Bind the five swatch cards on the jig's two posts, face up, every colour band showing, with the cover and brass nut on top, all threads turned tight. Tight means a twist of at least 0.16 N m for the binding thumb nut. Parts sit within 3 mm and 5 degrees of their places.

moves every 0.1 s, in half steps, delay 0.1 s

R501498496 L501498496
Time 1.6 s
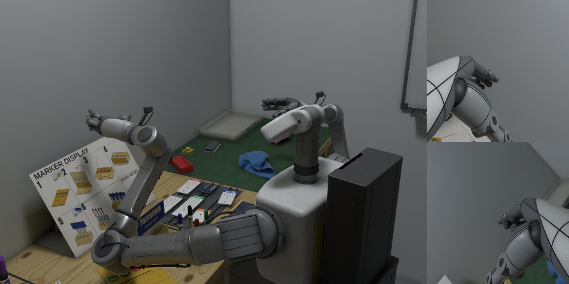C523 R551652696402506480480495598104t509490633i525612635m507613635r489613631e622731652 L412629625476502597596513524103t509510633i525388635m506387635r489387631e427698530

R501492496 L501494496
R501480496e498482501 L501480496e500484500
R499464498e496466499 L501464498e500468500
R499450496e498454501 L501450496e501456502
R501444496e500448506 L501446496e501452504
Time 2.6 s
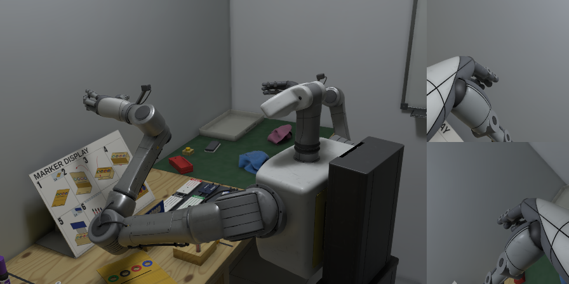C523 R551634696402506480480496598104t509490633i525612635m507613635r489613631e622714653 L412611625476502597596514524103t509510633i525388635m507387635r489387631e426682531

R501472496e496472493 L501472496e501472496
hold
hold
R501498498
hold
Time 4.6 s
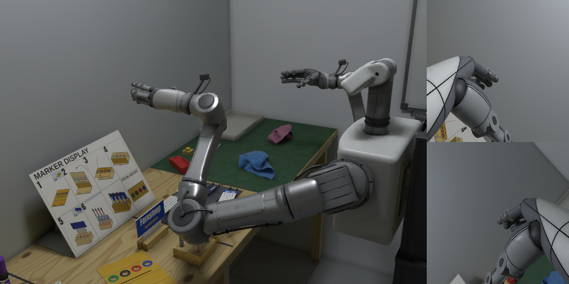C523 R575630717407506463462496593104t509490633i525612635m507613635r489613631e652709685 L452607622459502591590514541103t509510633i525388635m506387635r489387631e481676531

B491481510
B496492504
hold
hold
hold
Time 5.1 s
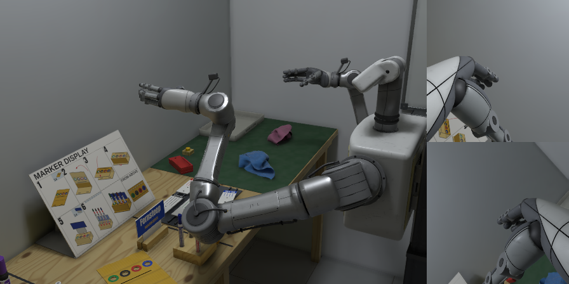C523 R577630720408506460460496592104t509490633i525612635m507613635r489613631e656708691 L456607622456502590589513543103t509510633i525388635m507387635r489387631e490676531

hold
hold
hold
hold
hold
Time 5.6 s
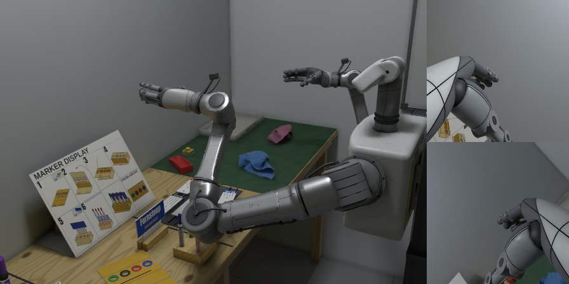C523 R578630720408506461460496592104t509490633i525612635m507613635r489613631e656709691 L456606622456502590589514543103t509510633i525388635m507387635r489387631e490675532

L502498501499502502500
L505502512499506504500e499498496
L508508523496510505500e496492491
L509514534494516507500e494488484
L511522547491522508500e492486477
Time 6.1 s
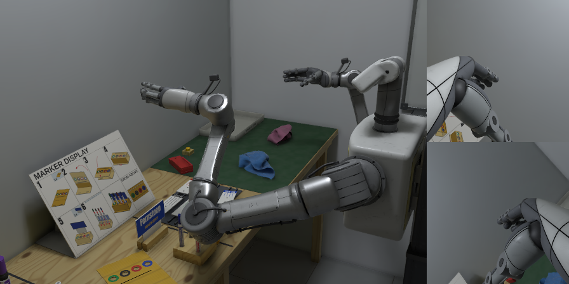C523 R578630720408506461460496592104t509490633i525612635m507613635r489613631e656709691 L458608626461503592591517538103t509510633i525388635m507387635r489387631e489675531

L515534556491528508500e492482471
L518550559490532507500e492480464
L518566559486538504500e490476455
L517584555484542499500e491472454
L516600544482544497500e492468448
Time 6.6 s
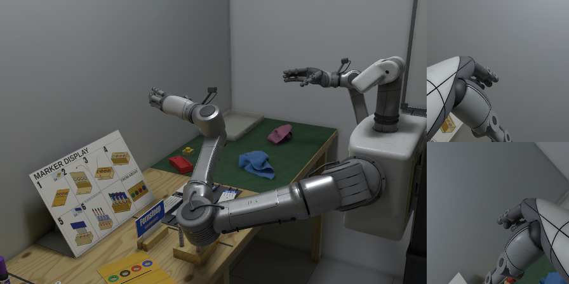C523 R578630720408506461460496592104t509490633i525612635m507613635r489613631e656709691 L463622643489511599596525508103t509510633i525388635m507387635r489387631e487670522

L516614532481546494500e493462446
L516622515478548491500e493456444
L518622501475548493500e494452455
L520612489475548499500e494438463
L525600480472552509500
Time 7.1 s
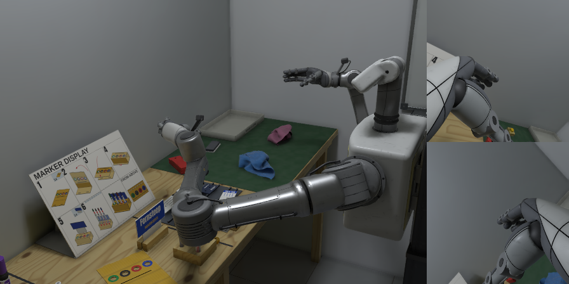C523 R577630720408506461460495592104t509490633i525612635m507613635r489613631e656709691 L470653650531529591591518463103t509510633i525388635m507387635r489387631e485660509

L525588472471556521500
L526572462472558531500
L519560447474560538500
L511548432474560540500
L499536416474558538500e503412518
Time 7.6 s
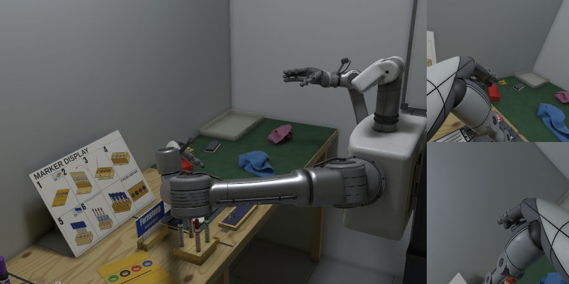C523 R578630720408506461460496592104t509490633i525612635m507613635r489613631e656709691 L477676639558559556555522420103t509510633i525388635m507387635r489387631e484642507

L489522403475556535500e508412517
L481508394477552529500e510420515
L477498391479546523500e512426516
L476488395480540519500e513434512
L476480402482536513500e514446510
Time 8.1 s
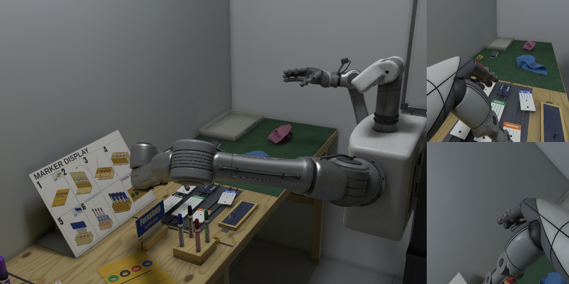C523 R577630720408506461460496592104t509490633i525612635m507613635r489613631e656709691 L472681611555582516508513401103t509510633i525388635m507387635r489387631e486620508

L478474410483530510500e512458508
L483474422486524506500e510466509
L487478438490518505500e508472509
L490480455493514504500e505480510
L496486472e502490509
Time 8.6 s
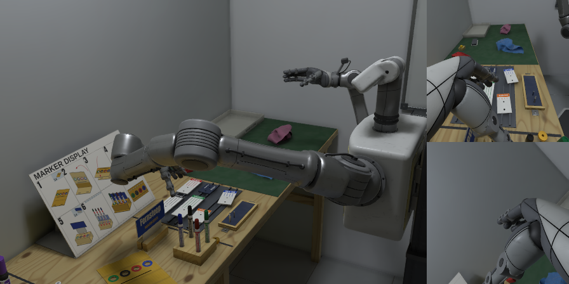C523 R577630720408506461460495592104t509490633i525612635m507613635r489613631e656709691 L467676591550586495486502401103t509510633i525388635m507387635r489387631e490609508

L499494487498504501500
hold
hold
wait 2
L503498497
hold
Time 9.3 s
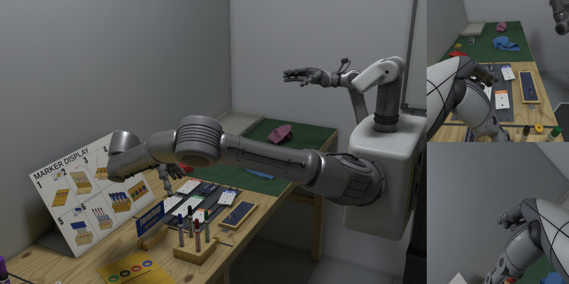C523 R577630720408506461460496592104t509490633i525612635m507613635r489613631e656709691 L466675588549587491483500402103t509510633i525388635m507387635r489387631e490607508

L503498497
hold
L501498496
hold
Rm500499500
Ri498500500m499487501r500493501
Ri495500500m498454486r499465497
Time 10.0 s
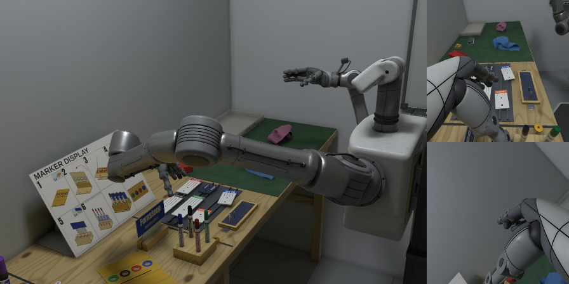C523 R577630720408506461460496592104t509490633i525612635m507612635r489613631e656709691 L467675588549587492483500401103t509510633i525388635m507387635r489387631e491607508

Ri493500499m499442464r500435471
Ri494500499m501452451r500442448
Rm502478463r503469446
Rm501494482r501493467
Ri499500500m501498493
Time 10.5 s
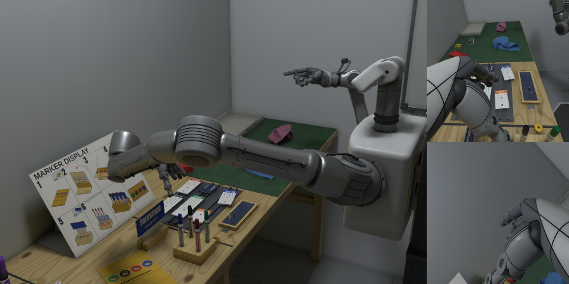C523 R577630720408506461460496592074t509490633i517612634m506547587r489544578e656709691 L467675588549587492483500401103t509510633i525388635m507387635r489387631e491607508

Rm500500495
Rr500500499
hold
R499498496
R495496490500496500500
R485492481498492501500
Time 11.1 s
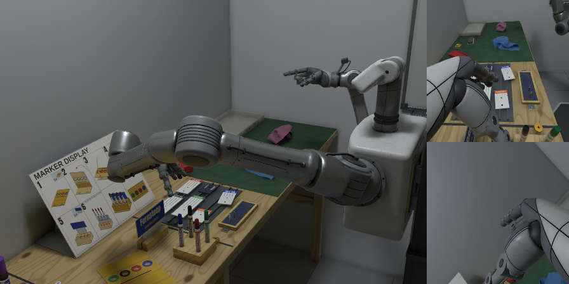C523 R577630720408506461460496592074t509490633i516612634m507547581r489543572e656709691 L467675588549587491483500401103t509510633i525388635m507387635r489387631e491607508

R475490472495490503500e492494506
R467488461493486502500e493490510
R462486452493482502500e486488513
R454486443491478502500e482486513
R447486433487474501500e479484515
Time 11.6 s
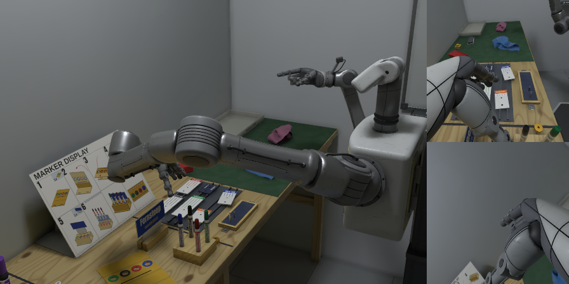C523 R570628711413502450450499587074t509490633i516612634m507547581r489543572e654707693 L467675588549587491483500402103t509510633i525388635m507387635r489387631e491607508

R446486422484470499500e477480516
R444488413482468497500e474480517
R444490405481466494500e472476519
R445494397478464491500e471474521
R449498389472462488500e471472521
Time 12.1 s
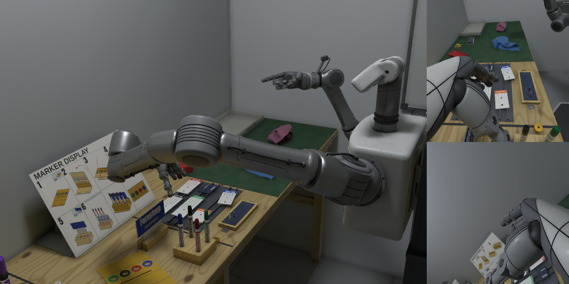C523 R555624689430494429429512569074t509490633i516612634m507547581r489543572e648701698 L467675588549587491483500402103t509510633i525388635m507387635r489387631e491607508

R454504387470460483500e471472521
R457510383467460478500e469468520
R461516383464460473500e469466520
R469524385462462466500e472464519
R474532388462464460500e472462519 L502498499
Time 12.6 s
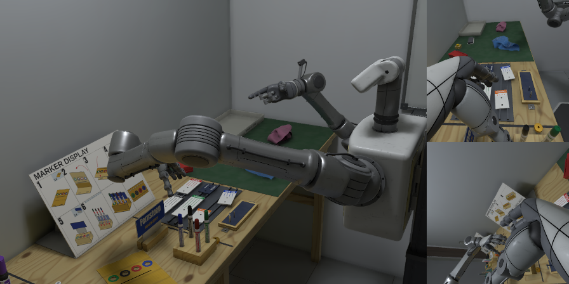C523 R543626658457480412415541532074t509490633i516612634m507547581r489543572e641693703 L466675588549587491483500402103t509510633i525388635m507387635r489387631e491607508

R479540392460466453500e472462517
R482546397458470444500e474456519
R484548406456476437500e472456517
R485546415450480427500e470452516
R480532425438488413500e465448515
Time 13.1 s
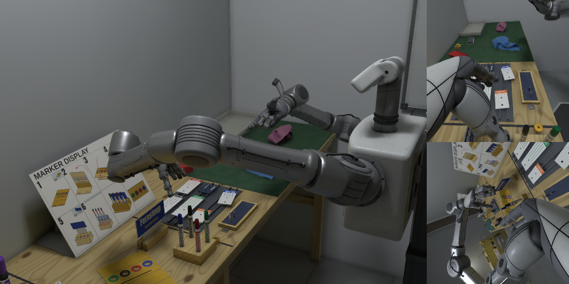C523 R537636631469460414441579484074t509490633i516612634m507547581r489543572e634682708 L466675588549587491483500402103t509510633i525388635m507387635r489387631e491607508

R470516437426498402500e461444514
R464502450424506397500e455446510
R461496464426510395500e456448508
R461498470428512396500e457448506
R464504475429514398500
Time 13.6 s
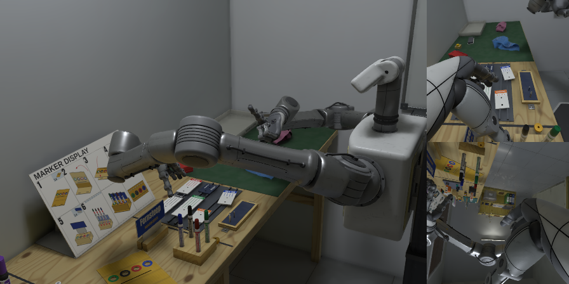C523 R525640616425459449518562423074t509490633i516612634m507547581r489543572e622665712 L466675588549587492483500402103t509510633i525388635m507387635r489387631e491607508

R464512479429518398500
R468520482432520397500
R473530484434522398500
R477536487437526401500
R482542491438530405500e469454493
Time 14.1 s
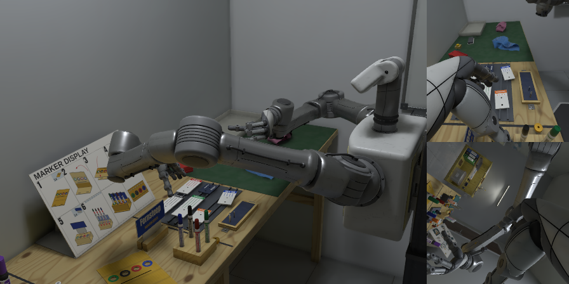C523 R515647613405513473525486404074t509490633i516612634m507547581r489543572e615654712 L466675588549587492483500402103t509510633i525388635m507387635r489387631e491607508

R485546494441534410500
R488546499444538413500e474452495
R493546504447542418500e479448494 Le498504508
R497546512451546423500e483448493
R497548516454548430500e484452491
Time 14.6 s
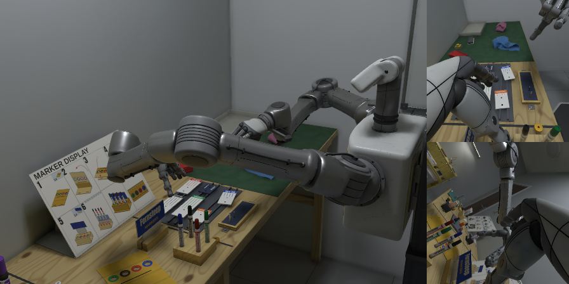C523 R512663612433570476462440430074t509490633i516612634m507547581r489543572e608642711 L466675588549587492483500401103t509510633i525388635m507387635r489387631e491606508

R501546519458550438500e484454489
R502544523462552443500e488456492
R504540528467552449500e492458493
R506538531471550456500e492458491
R507534533476550462500e492462491
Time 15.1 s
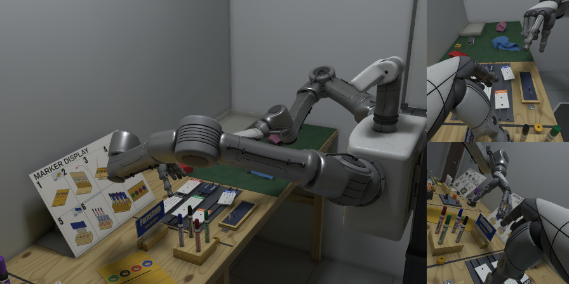C523 R513676617467588466410459483074t509490633i516612634m507547581r489543572e605630709 L466675588549587492483500402103t509510633i525388635m507387635r489387631e491606508

R507530533480548467500e490470491
R510528532483544472500e492470491
R510524532486540477500e494472492
R508520529489534482500e496476493
R509514526492530485500e497480495
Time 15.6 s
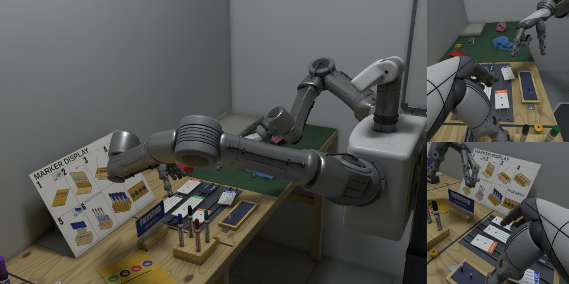C523 R515685626477589460405488529074t509490633i516612634m507547581r489543572e604622707 L466675588549587492483500401103t509510633i525388635m507387635r489387631e491606508

R508512521495526488500e493484494
R508510517496520493500e493490494
R505506510497512495500e497492497
R505500506499506498500
hold
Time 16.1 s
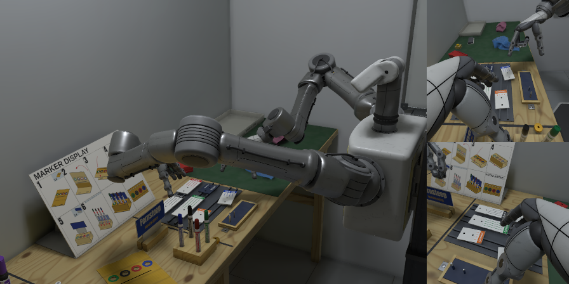C523 R516688631476588459413499549074t509490633i516612634m507547581r489543572e604618706 L466675588549587492483500401103t509510633i525388635m507387635r489387631e491606508

R502498501
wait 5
R504498499
hold
hold
hold
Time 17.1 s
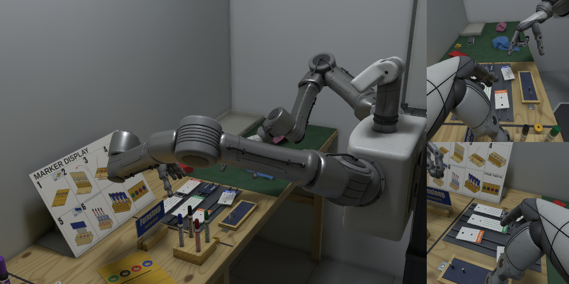C523 R517688632476588459413500550074t509490633i516612634m507547581r489543572e604618706 L466675588549587492483500401103t509510633i525388635m507387635r489387631e491606508

hold
hold
R502498499
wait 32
R490502499t501505501i500492502
R476508497498500499500t501509501i500488502
R452518494496502501500t502511501i500486501
R431524493495502503500t502510500i500489500
R412530493495502503500t502509500i500491500e436532475
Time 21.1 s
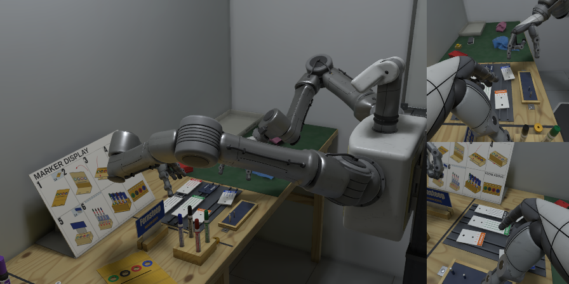C523 R511690631476588458413501550059t510498634i516600636m507547581r489543572e600620705 L467675588549587492483500401103t509510633i525388635m507387635r489387631e491606508

R405534491495502503500t502509500i500496500e432536470
R403536491494502505500t501504500i500496500e434544468
R403538491494502505500t501503500i500497500e435550465
R409542492494504505500t501503500e440556464
R419546493494504505500e446562464
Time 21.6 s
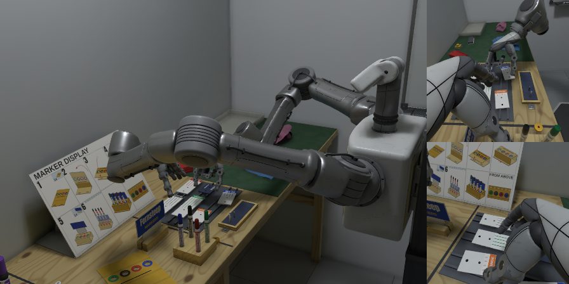C523 R485700629475585454414502551044t512509634i516591636m507547581r489543572e583630697 L466675588549587492483500401103t509510633i525388635m507387635r489387631e491606508

R433550495494502505500e458562471
R447548497494502505500t500506500i501492500m500500499r500500499e466560474
R465536498t500498500i500500499r501500500
R482524499t500499500i500500499
R494510500t500499500i500504500
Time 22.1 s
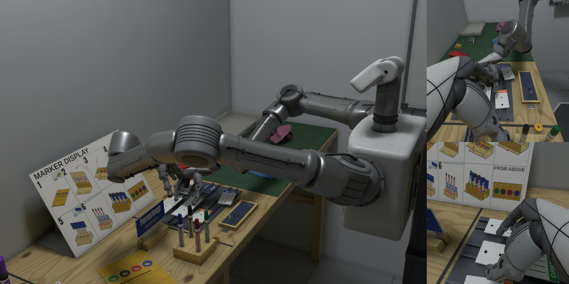C523 R468713628472582451415503552036t513514634i517585636m507547580r489543571e572643690 L466675588549587492483500401103t509510633i525388635m507387635r489387631e491606507

R500502500i500501500
Rt500501500m500500501r499500500
hold
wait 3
R503496503
hold
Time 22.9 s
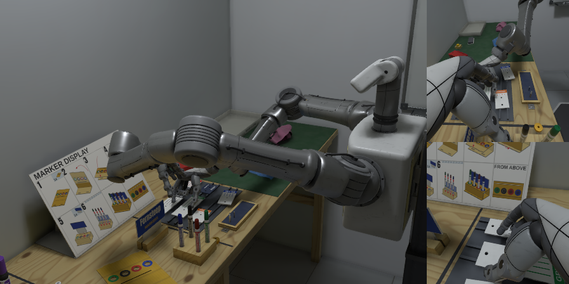C523 R467714628471582451415502553039t512513634i517589635m507547581r489543571e572645689 L466675588549587492483500401103t509510633i525388635m507387635r489387631e491606507

hold
hold
R497510495499500502500
R495524490
R491532487
R491534487
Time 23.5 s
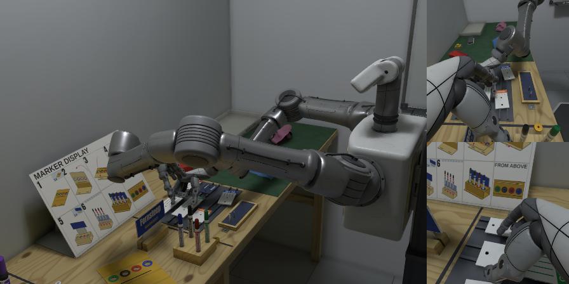C523 R466716627471582451415501552039t512513634i517589635m507547581r489543571e571648688 L466675588549587492483500401103t509510633i525388635m507387635r489387631e491606507

R496526491
R501516496
R502506499e495504494
hold
hold
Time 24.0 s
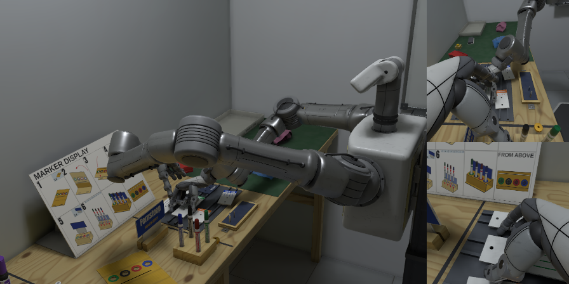C523 R464723625471582450415501553039t512513634i517589635m507547581r489543571e569653686 L466675588549587492483500402103t509510633i525388635m507387635r489387631e491606507

hold
Rt500501500i499496500
Rt501504500i500493500
Rt501508500i500490500
Rt501509500i500495500
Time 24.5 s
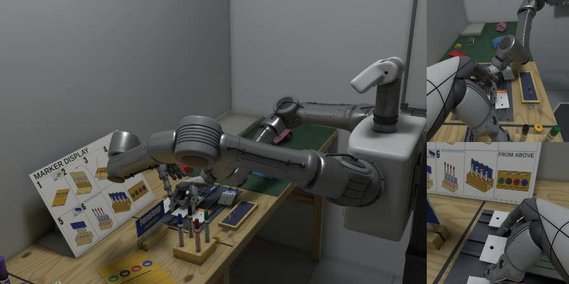C523 R464723625471582450415502552035t513514634i516584635m507547581r489543571e569653686 L466675588549587492483500401103t509510633i525388635m507387635r489387631e491606507

Rt501508500i500495500
Rt500505499i501491499m500500498r500500499
Rt500515497i502481496m500500496r500500497
Rt501524495i503473493
Rt501525495m500500497r500500497
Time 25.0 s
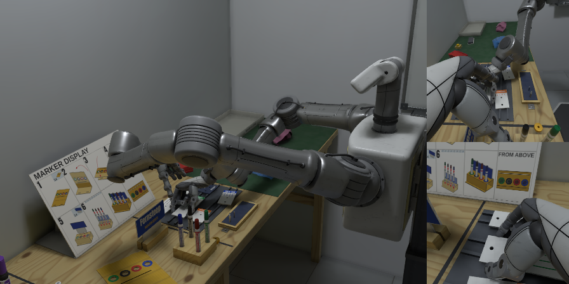C523 R464723625471582450415502553031t513517634i517579635m507547578r489543570e569653686 L466675588549587492483500401103t509510633i525388635m507387635r489387631e491606507

Rt502528494i503473493m500500497r500500497
Rt502528494m500500497r500500497
Rt502528494m500500497r500500497
Rt502528494m500500497r500501497
R502494501t502528494m500500497r500501497
R502488501t502528494i504473492m500500497r500501497
